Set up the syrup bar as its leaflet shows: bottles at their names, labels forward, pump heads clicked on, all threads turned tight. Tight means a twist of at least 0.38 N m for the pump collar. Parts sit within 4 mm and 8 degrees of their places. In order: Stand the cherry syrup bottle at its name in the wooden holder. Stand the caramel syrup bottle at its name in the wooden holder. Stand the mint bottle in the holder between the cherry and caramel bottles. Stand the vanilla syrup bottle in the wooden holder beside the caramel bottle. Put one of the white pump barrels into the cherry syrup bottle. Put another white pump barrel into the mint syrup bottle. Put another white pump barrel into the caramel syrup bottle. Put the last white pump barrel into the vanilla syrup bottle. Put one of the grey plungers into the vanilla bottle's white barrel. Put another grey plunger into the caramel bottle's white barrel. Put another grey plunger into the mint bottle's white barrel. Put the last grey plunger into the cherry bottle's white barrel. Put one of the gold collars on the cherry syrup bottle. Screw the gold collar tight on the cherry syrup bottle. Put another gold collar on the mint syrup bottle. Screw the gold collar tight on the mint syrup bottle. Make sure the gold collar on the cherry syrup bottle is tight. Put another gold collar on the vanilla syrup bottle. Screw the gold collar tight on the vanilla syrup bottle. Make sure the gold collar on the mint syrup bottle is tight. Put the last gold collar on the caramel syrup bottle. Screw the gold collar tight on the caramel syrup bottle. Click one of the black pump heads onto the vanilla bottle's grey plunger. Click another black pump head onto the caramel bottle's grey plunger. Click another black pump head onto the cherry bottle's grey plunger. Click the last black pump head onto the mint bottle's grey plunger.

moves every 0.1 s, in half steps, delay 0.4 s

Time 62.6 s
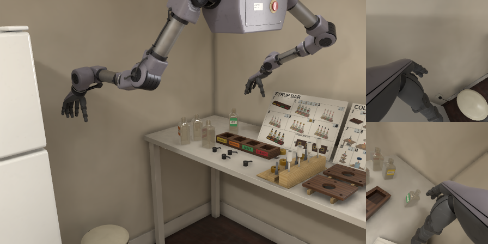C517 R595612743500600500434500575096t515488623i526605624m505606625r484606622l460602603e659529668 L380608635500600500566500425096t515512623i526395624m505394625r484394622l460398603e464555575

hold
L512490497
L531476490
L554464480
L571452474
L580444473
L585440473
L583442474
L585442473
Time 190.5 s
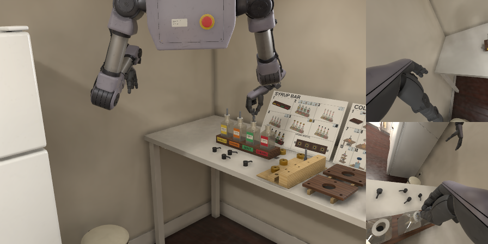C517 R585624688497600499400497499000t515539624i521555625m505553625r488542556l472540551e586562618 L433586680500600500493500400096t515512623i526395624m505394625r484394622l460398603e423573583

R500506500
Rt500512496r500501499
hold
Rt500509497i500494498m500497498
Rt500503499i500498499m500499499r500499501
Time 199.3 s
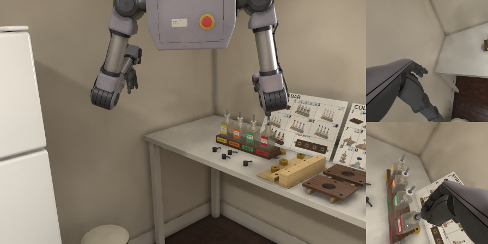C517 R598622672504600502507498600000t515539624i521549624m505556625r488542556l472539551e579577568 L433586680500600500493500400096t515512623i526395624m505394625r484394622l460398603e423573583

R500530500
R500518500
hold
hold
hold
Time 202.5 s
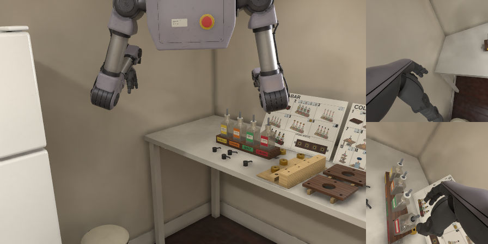C517 R598615671505600502507497600056t515512624i524582626m505582625r489540566l473537559e580577567 L433586680500600500493500400096t515512623i526395624m505394625r484394622l460398603e423573583

B498475557
B498473562
B499475560
B499480548
R498500501 B499487532
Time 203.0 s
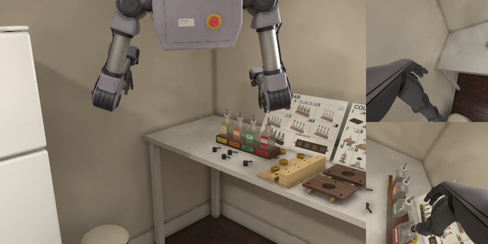C517 R593615678505600503498497600056t515512624i524582626m505582625r489540566l473537559e584577572 L429586672500600500502500400096t515512623i526395624m505394625r484394622l460398603e426573576

hold
hold
hold
hold
hold
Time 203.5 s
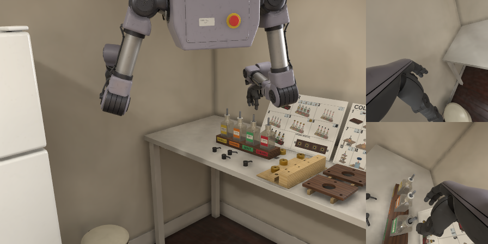C517 R584615691504600504481497598056t515512624i524582626m505582625r489540566l473537559e593577585 L423586655500600500519500402096t515512623i526395624m505394625r484394622l460398603e437573559

hold
R524504485500496500500
R552512470500492500500
R580524454498488501500
R587536450498486501500
R586550448499482503500
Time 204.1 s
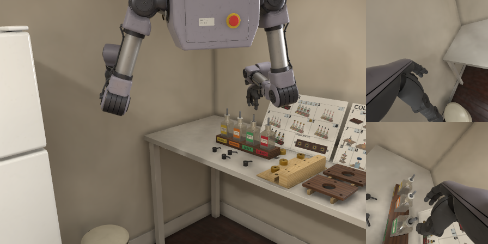C517 R584615690504600504481497598056t515512624i524582626m505582625r489540566l473537559e596576584 L422586656500600500519500402096t515512623i526395624m505394625r484394622l460398603e438573559

R584562449498480504500
R579570453497480502500
R575578458498480501500
R569580459499482503500
R570582458498482501500
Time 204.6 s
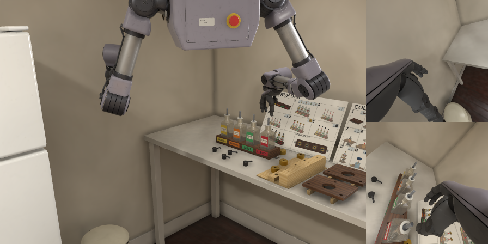C517 R602622679503600503470498595056t515511624i524582626m505582625r489540566l473537559e621565575 L422586656500600500519500402096t515512623i526395624m505394625r484394622l460398603e437573559

R572582457498480501500
R569580459498482501500
R563574465498484501500
R554568469498486501500
R533554481498490501500
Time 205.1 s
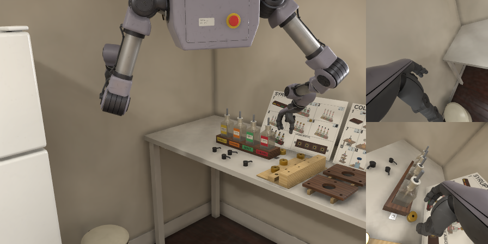C517 R622643668501600502453499588056t515511624i524582626m505582625r489540566l473537559e633556575 L422586656500600500519500402096t515512623i526395624m505394625r484394622l460398603e437573559

R514540491
R501522497
hold
R502502499
hold
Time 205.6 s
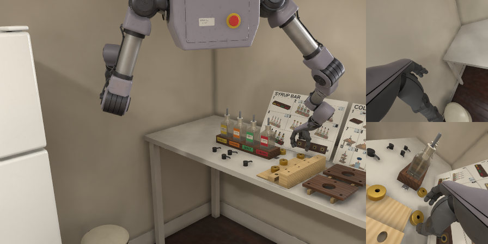C517 R637661659500600501442499582056t515511624i524582626m505582625r489540566l473537559e633558585 L422586656500600500519500402096t515512623i526395624m505394625r484394622l460398603e438573560

hold
R500514500t500503500i500499500m500498500
R500530500t500506500i500495500m500495500
R497534502m500495500
R498528501t500505500i500495500m500495500
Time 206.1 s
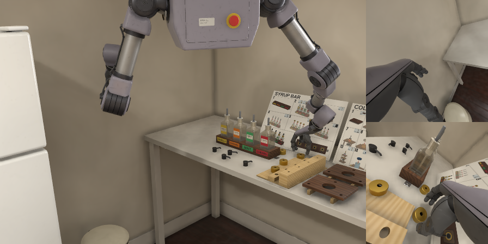C517 R637664659500600500442500581056t515511624i524582626m505582625r489540566l473537559e631559588 L422586656500600500519500402096t515512623i526395624m505394625r484394622l460398603e438573559

R501516502t500504500i499494500m500495500
R500506500m500495500
Rt500503500i499494500m500495500
Rt500504500i499494500m500495500
Rt500504500i499494500m500495500
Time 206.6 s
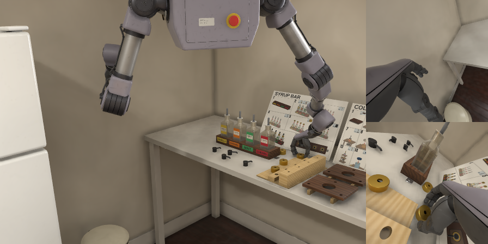C517 R637671659500600500442499581044t515518624i523577626m505576625r489540566l473537559e626562595 L422586656500600500519500402096t515512623i526395624m505394625r484394622l460398603e438573559

Rt500499500i500499500m500495500
Rt500501500i500497500m500499500
Rt501512498i499493498m500496498r500500499l500500499
Rt502524494i499488496m500492496r500500497l500500498
Rt503531491i499485495m500488495l500500497
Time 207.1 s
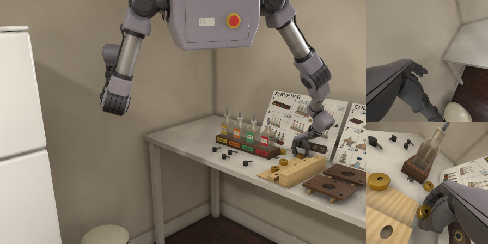C517 R637671659500600500442500581034t515521624i522569626m505569626r489540566l473537559e626562595 L422586656500600500519500402096t515512623i526395624m505394625r484394622l460398603e438573559

Rt503529491r500500497
Rt503529491i499484496m500488496r500500497l500500498
R500498500t503524493i499486496m500490496l500500498 L500498500
R500488500t502520495i499488497m500492497r500500497l500500498e500490500 L500490500e500490500
R500474500m500491497l500501498e499472503 L500474500e500472500
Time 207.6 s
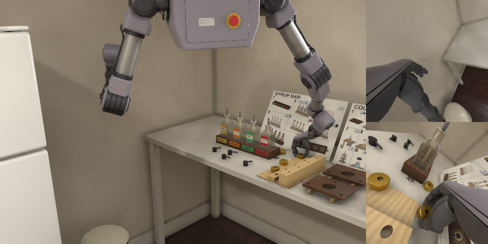C517 R637671659500600500442500581030t515522624i522568625m505567625r489540563l473537557e626562595 L422586656500600500519500402096t515512623i526395624m505394625r484394622l460398603e438573559

R500460500r500501497l500501498e499460503 L500460500e500460500
R500458500e498456501 L500456500e500456500
R500464500e499462503 L500464500e502462499
R500480500r500501499l500501499e498478504 L500480500e502478499
hold
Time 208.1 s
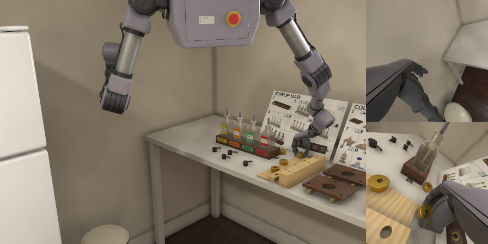C517 R637667659500600500442500581030t514523624i522568626m505568625r489540559l473538554e626557595 L422582656500600500519500402096t515512623i526395624m505394625r484394622l460398603e437568560

hold
Rt503520495r500501499l500501499
hold
R500498500500498500500
R488482503500488500500
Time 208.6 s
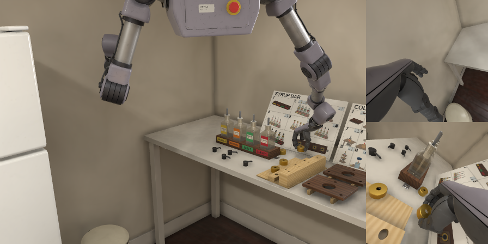C517 R637661659500600500442500581030t514523624i522568626m505568625r488542557l472539552e626552595 L422576656500600500519500402096t515512623i526395624m505394625r484394622l460398603e438563559

R475458509500472500500
R461434513500452500500
R448418519500434500500t502521494
R445414521500424500500t502524493i499486496m500490497
R446414520500422500500t502527492i499484496m500489496
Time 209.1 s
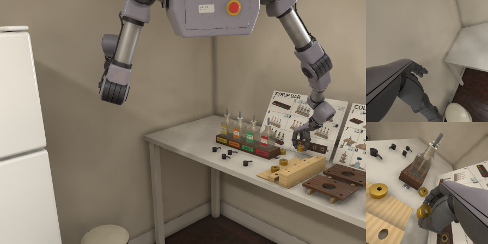C517 R636660659500600500439500579030t515522624i522568626m505567625r488543556l472540551e626552594 L422576656500600500519500402096t515512623i526395624m505394625r484394622l460398603e438563559

R448418519498422501500t503529491i499483495m500488496
R450422518498422501500m500488495
R445422521498422501500
R438424522498424501500
R431430525498428501500
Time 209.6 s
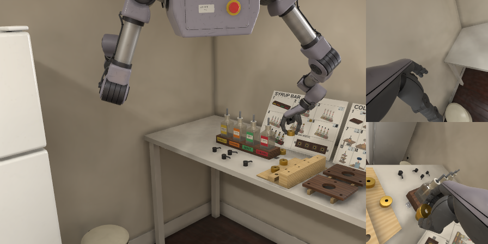C517 R623640664500600501406500533030t515523624i522568626m505567625r488543556l472540551e632548592 L422576656500600500519500402096t515512623i526395624m505394625r484394622l460398603e438563559

R429442526498436501500
R442466520498452501500
R462496515497470499500
R482510505497484499500t503528491i499484495m500489496
R490506504t503521494i499488496m500492497
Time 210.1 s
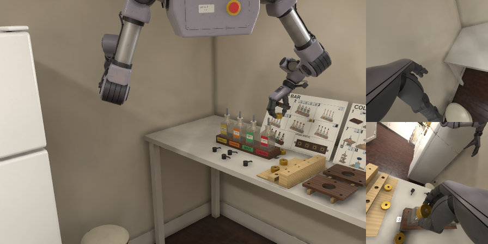C517 R608620669500600501406500466030t515523624i522568626m505567625r488543556l472540551e626551603 L422576656500600500519500402096t515512623i526395624m505394625r484394622l460398603e438563559

Rt503520495i499488497m500492498
hold
hold
R499510498m500492497
R499526498
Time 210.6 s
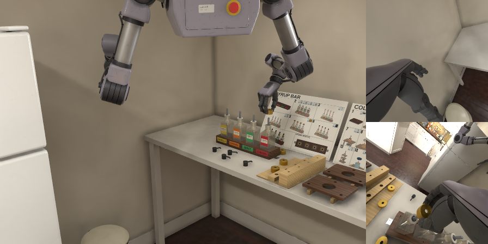C517 R599617672500600500418500443030t515523624i522568625m505567625r488543556l472540551e614556610 L422576656500600500519500402096t515512623i526395624m505394625r484394622l460398603e438563559

R500532500
R500528500
R500524500
R500524500
R500524500
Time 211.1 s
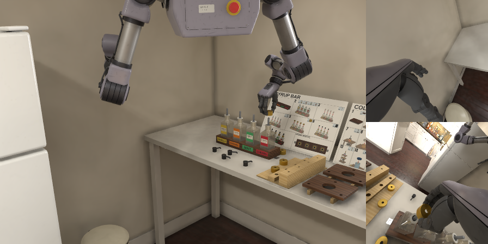C517 R599619672500600500418500443030t515523624i522568626m505567625r488543556l472540551e612557611 L422576656500600500519500402096t515512623i526395624m505394625r484394622l460398603e438563559

R500524500
R499526498
R500524500
R500522500
R501520502
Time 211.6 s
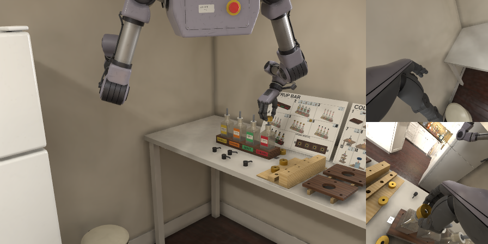C517 R599627672500600500418500443030t515522624i522568626m505567625r488543556l472540551e608558613 L422576656500600500519500402096t515512623i526395624m505394625r484394622l460398603e438563559

R500514500
hold
Rt502523494i499486496m500491497
Rt502526492i499485495m500490496
Rt502528491i499484495m500489496
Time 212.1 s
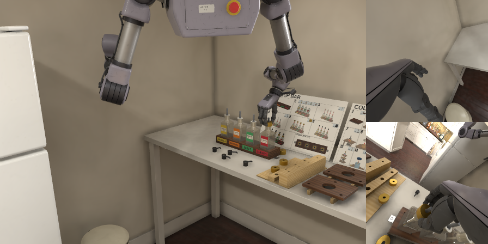C517 R599633672500600500418500443030t515523624i522568626m505567625r488543556l472540551e605558615 L422576656500600500519500402096t515512623i526395624m505394625r484394622l460398603e438563559

R502502499500516500500t502526492i499485495m500490496
R500502500500538500500t502525493i499486496
R499502498500566500500t503524493m500490497
R499502498500588500500m500490497
R501504497500602500500t504523494i499487497m500491497
R500504500501608502500t504522494
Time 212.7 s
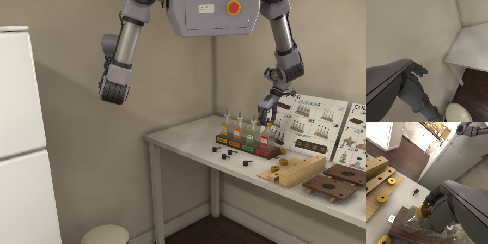C517 R599633672500600500412500453030t514523624i522568625m505568625r488543556l472540551e608558612 L422576656500600500519500402096t515512623i526395624m505394625r484394622l460398603e437563559

R499502498503606501500
R499504498503606501500t503521494
R499504498501606502500m500492497
R499502498501608502500
R499502498502606499500
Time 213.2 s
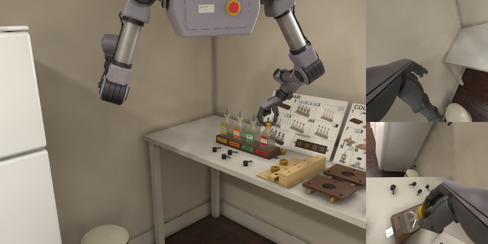C517 R599633672501600499408501538030t515523624i522568626m505568625r488543556l472540551e621556590 L422576656500600500519500402096t515512623i526395624m505394625r484394622l460398603e437563559

R499502498502608499500t503523494m500491497
R500500500502606499500
R500502500501606497500
R498502501501606497500
R498500501501606497500
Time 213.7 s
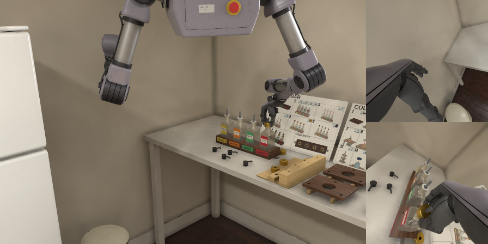C517 R599633672499600499469501595030t515523624i522568626m505568625r488543556l472540551e613559574 L422576656500600500519500402096t515512623i526395624m505394625r484394622l460398603e437563559

R500502500501608497500
R501502502501606497500
R501500502499608498500
R500500500499606498500
R500502500499604498500
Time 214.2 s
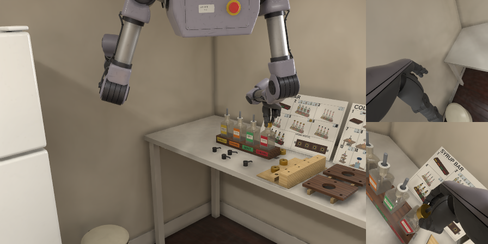C517 R599633672499600500559501581030t514523624i522568626m505568625r488543556l472540551e590566572 L422576656500600500519500402096t515512623i526395624m505394625r484394622l460398603e438563559

R500502500499608498500
R500500500500606500500
R500500500498604501500
R500500500497594499500
R500500500497574499500
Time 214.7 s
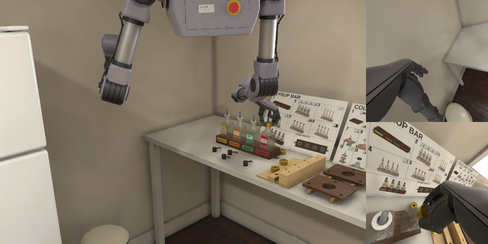C517 R599633672500600501599500488030t514523624i522568626m505568625r488543556l472540551e575568595 L422576656500600500519500402096t515512623i526395624m505394625r484394622l460398603e438563559

R500500500498546501500
R502500499t504522494i499487496
hold
R500500500500502500500t504518496i499489497m500494498
Rt503517496i499490497
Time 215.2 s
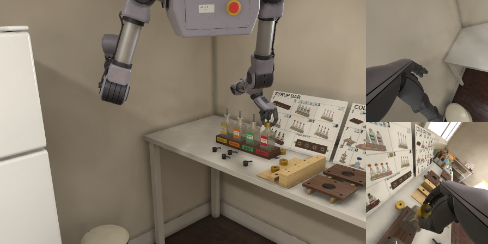C517 R599633672500600500568500426030t514523624i522568626m505568625r488543556l472540551e576564613 L422576656500600500519500402096t515512623i526395624m505394625r484394622l460398603e438563559

Rt503517496
Rt503516497i499490498m500495499
Rt501507499i500496499m500497499
R500498500t499500500i500500501m500500499
R500498500500498500500t500499500i500501500m500501500
R500500500500496500500
R500500500500492500500t500499500i500501499m500501500
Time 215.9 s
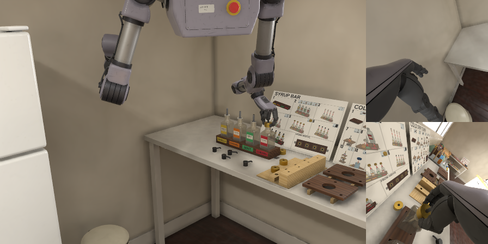C517 R599633672500600500566500425032t515522624i522569626m505568625r488543556l472540551e577564613 L422576656500600500519500402096t515512623i526395624m505394625r484394622l460398603e438563559

R500500500500486500500t500499500i500502500m500502500
R500500500500472500500t500495500i501506500m500507500r500499502l500499501
R500500500500452500500t500496500i501506500r500499505l500499504
R500500500500428500500t500498500r500499505l500499504
R498502501500404500500r500499506l500499505
R498502501502392499500t500501500r500499505l500499504
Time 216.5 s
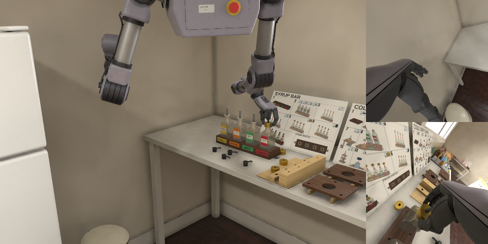C517 R599633672500600500572500431036t515520625i523571626m505571625r488543556l472540551e576565611 L422576656500600500519500402096t515512623i526395624m505394625r484394622l460398603e438563559

R499500498502386499500r500499504l500499504
R499500498503386501500
R500500500503388501500r500500501
R500500500503388501500r500500501
R499498498503388501500
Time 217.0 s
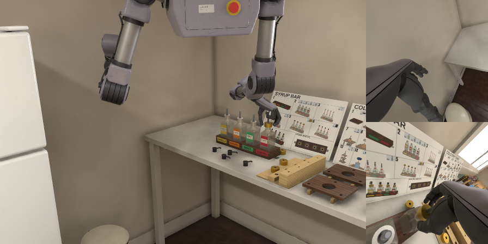C517 R599633673500600499600500501045t515517625i523577626m505576625r489541564l473538558e576568589 L422576656500600500519500402096t515512623i526395624m505394625r484394622l460398603e437563559

R499498498501384502500
R500498500501386502500
R501498502501388502500
R500498500501390502500
R500498500502390503500
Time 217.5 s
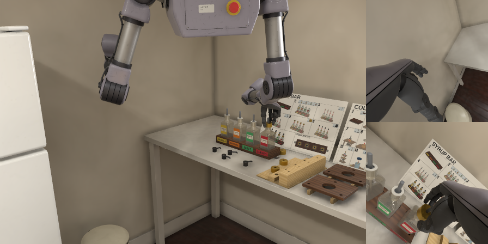C517 R599633672500600499551501586044t515517625i523577626m505576625r489540566l473538559e591566571 L422576656500600500519500402096t515512623i526395624m505394625r484394622l460398603e437563559

R500498500500392504500
R500498500499390503500
R498498501499390503500
R500498500498386504500
R501496502498384504500
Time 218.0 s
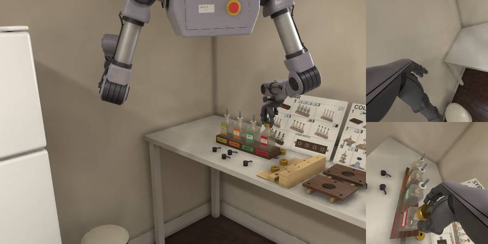C517 R599633672501600500465501594044t515517625i523577626m505576625r489540566l473538559e611560573 L422576656500600500519500402096t515512623i526395624m505394625r484394622l460398603e437563559

R501496502498386504500
R499498498497386502500
R500498500498400501500
R498496501497422499500
R500496500497450499500
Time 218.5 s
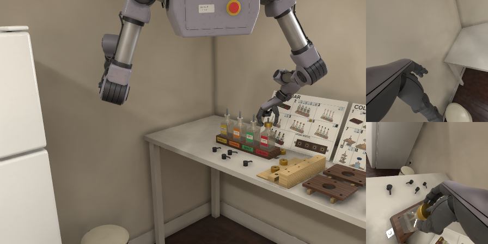C517 R599633672501600501400501509044t515517625i523577626m505576625r489540566l473538559e617557600 L422576656500600500519500402096t515512623i526395624m505394625r484394622l460398603e438563559

R497498499497476499500
hold
R500500500
hold
hold
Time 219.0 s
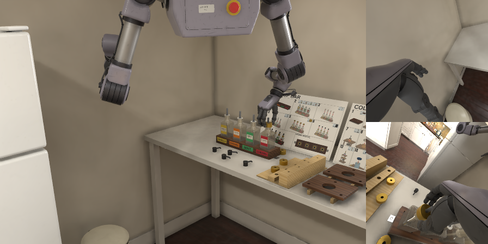C517 R599633672499600501417500444044t515517625i523577626m505576625r489540566l473538559e606558614 L422576656500600500519500402096t515512623i526395624m505394625r484394622l460398603e438563559

Rt500502500i500498500m500498500
R499500503t500505500i499494500m500495500
R499500503500502500500t500505500
R499500503500504500500t500505500i499494500m500495500
R500500500500508500500t500505500i499494500m500495500
R500500500500514500500t500501500i500498500m500498500
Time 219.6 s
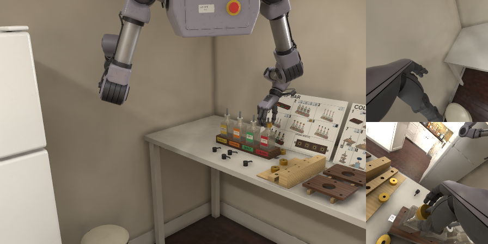C517 R599633672500600500418500443042t515518625i523576626m505575625r489540566l473538559e606558615 L422576656500600500519500402096t515512623i526395624m505394625r484394622l460398603e438563559

R500500500500530500500t501514497i499493498m500495498r500500499l500500499
R500502500500550500500t503528491i499486496m500489495r500500497l500500497
R502502499500574500500t504534487i499483494m500486494
R502500499500592500500t505531489i499484495m500487495r500500497
R502500499501602502500t505531489i499482495m500485495r500500497l500500498
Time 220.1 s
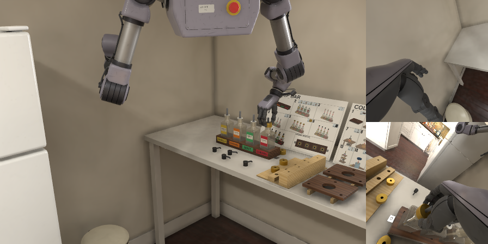C517 R599633672500600500413500450033t514521625i523570626m505570625r489540566l473538559e607558614 L422576656500600500519500402096t515512623i526395624m505394625r484394622l460398603e438563559

R500500500503604501500l500500498
R500500500503604501500t505529490i499483495m500487495r500500497l500500498
R500502500503606501500t504527492i499484496m500488496l500501498
R500502500503604501500t504524492i499485496m500489496r500501497l500501498
R497500499502604499500t503523494i499486497m500490497l500501498
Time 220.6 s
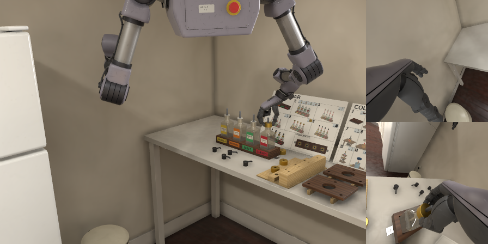C517 R599633672501600499405501531029t514525624i522569625m505568625r489540561l473538555e620556593 L422576656500600500519500402096t515512623i526395624m505394625r484394622l460398603e437563559

R497500499502604499500t503521494i499487497m500491497r500501498l500501498
R498500501502604499500r500501498
R498502501501606497500t504520495i499489497m500492498l500501499
R498502501501602497500r500501499
R498500501501604497500
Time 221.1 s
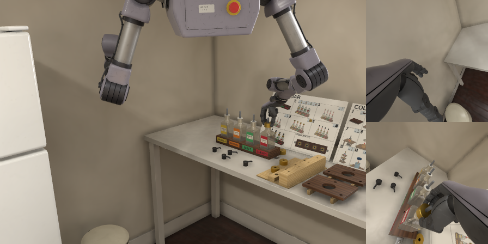C517 R599633672499600499469501595030t514524624i522569626m505568625r488541557l473539552e611560573 L422576656500600500519500402096t515512623i526395624m505394625r484394622l460398603e437563559

R498500501500604496500
R498502501500604496500
R498500501501604497500
R498500501499604498500
R499500503497606499500
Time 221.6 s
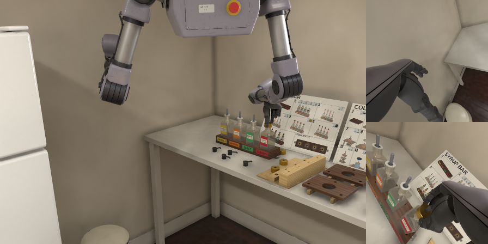C517 R599633672499600500558501581030t515524624i522569626m505568625r488543556l472540551e588566572 L422576656500600500519500402096t515512623i526395624m505394625r484394622l460398603e438563559

R499500503497604499500
R498500501497602499500
R498500501497604499500
R498500501497600499500
R499500503497586499500
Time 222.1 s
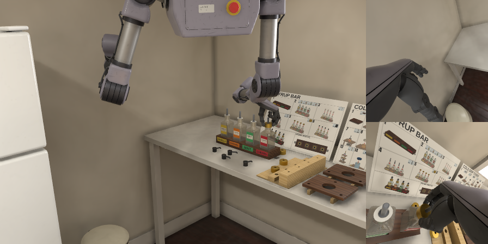C517 R599633672499600501600501510030t514523624i522569625m505568625r488543556l472540551e577568586 L422576656500600500519500402096t515512623i526395624m505394625r484394622l460398603e438563559

R501500502497564499500
R500500500497534499500
hold
R498500501498502501500
hold
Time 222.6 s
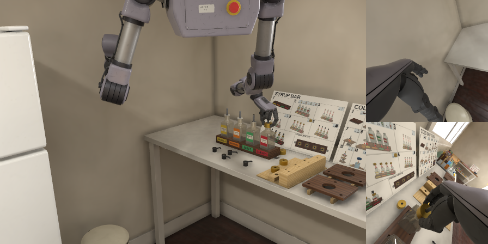C517 R599634672500600501570501429030t514524624i522569625m505568625r488543556l472540551e576564611 L422576656500600500519500402096t515512623i526395624m505394625r484394622l460398603e438563559

Rt503516496i499491498m500494498
R500500500t501505499i500497499m500498499
Rt500499500i500501500m500501500
R500500500500498500500
R500500500500496500500t500499500m500501500
R500500500500492500500i500501500
R500500500500482500500t500497500i500503500m500503500
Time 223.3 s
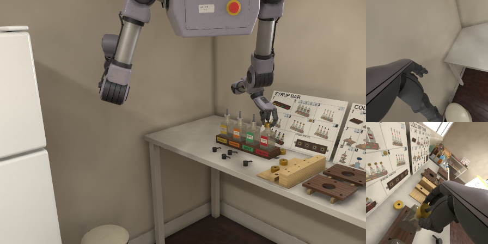C517 R599633672500600500566500425032t514522624i523570625m505569625r488543556l472540551e576564613 L422576656500600500519500402096t515512623i526395624m505394625r484394622l460398603e438563559

R500500500500466500500t500494500i501507500m500507500r500499503l500499502
R500500500500446500500t500495500i500505500m500507500r500498506l500499504
R500502500500420500500t501498500m500504500r500498507l500499504
R500502500500400500500m500501500r500499506l500499505
R499500498502388499500m500499500r500500504l500499504
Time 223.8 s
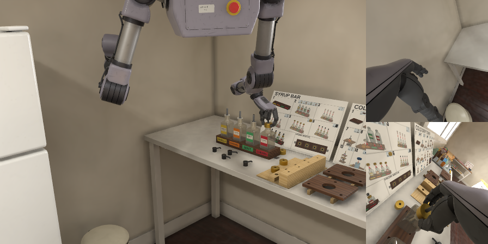C517 R599633672500600500574500432037t514520625i523573626m505572625r488543556l472540551e576564612 L422576656500600500519500402096t515512623i526395624m505394625r484394622l460398603e438563559

R499500498503386501500r500500503l500499503
R499500498503384501500
R502500499502388499500i500499500l500500501
R502500499503388501500
R500500500501386502500
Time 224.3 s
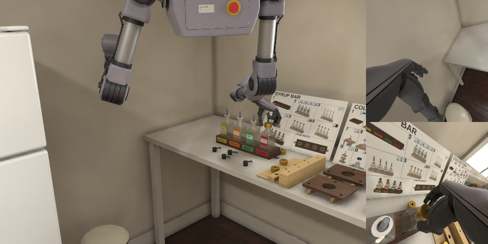C517 R599633672500600499600500507045t515517625i523577626m505577625r489540565l473538558e575568593 L422576656500600500519500402096t515512623i526395624m505394625r484394622l460398603e437563559

R502498499501388502500
R501498502502390503500
R501498502502388503500
R501498502501392502500
R501498502501394502500
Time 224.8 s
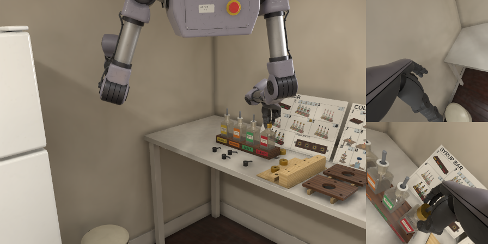C517 R599634672501600499537501593045t515517625i523576626m505577625r489540566l473538559e592565571 L422576656500600500519500402096t515512623i526395624m505394625r484394622l460398603e437563559

R500498500499390503500
R501498502499390503500
R499498503498390504500
R499496503498386504500
R499496503498388504500
